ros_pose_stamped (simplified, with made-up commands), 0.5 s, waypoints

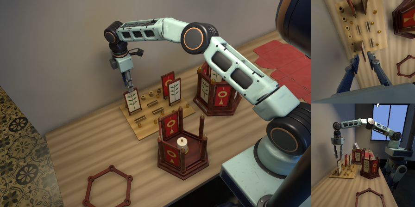R 667 241 219, 1 0 -100, -100 1 -1, 32. Base. Camera -135 446 984, 61 -25 -75, -48 -87 -10
pose: {position: {x: 0.6667, y: 0.2405, z: 0.2194}, orientation: {x: -0.705, y: 0.709, z: -0.001, w: 0.004}}
gripper: {position: 0.0320}
base: {forward: 0.0000, left: 0.0000, turn_left: 0.000}

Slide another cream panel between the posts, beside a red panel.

pose: {position: {x: 0.6673, y: 0.2398, z: 0.1848}, orientation: {x: -0.705, y: 0.709, z: -0.002, w: 0.004}}
